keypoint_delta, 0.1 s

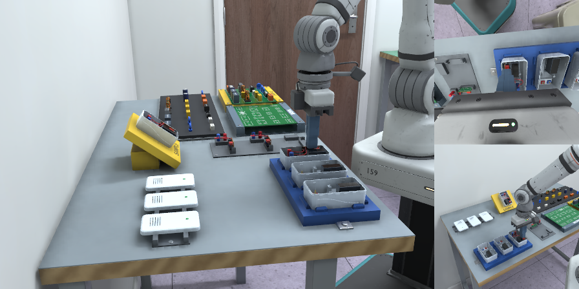R 191 318 870, 0 100 0, 10 0 -99, 0. Camera 1200, -1 34 94, 100 3 0

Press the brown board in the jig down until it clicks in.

R493493499502500500502500500
